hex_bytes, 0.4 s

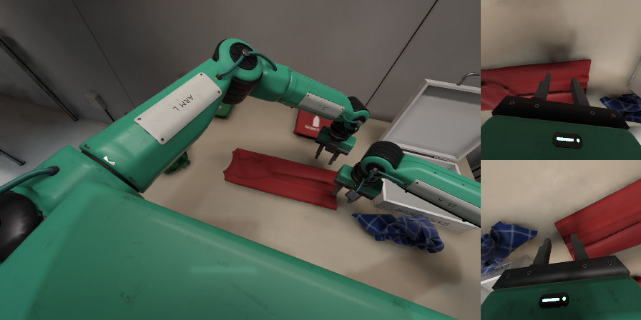R 342 586 261, -1 100 -1, -84 0 54, 41. L 314 577 408, -2 100 -7, 84 -2 -55, 41. Base. Head 20 55. Camera 1467, 0 82 57, 100 0 0

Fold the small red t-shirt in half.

8508318887F17C859FA09890A878E581E8AA5A1A02800800800800800
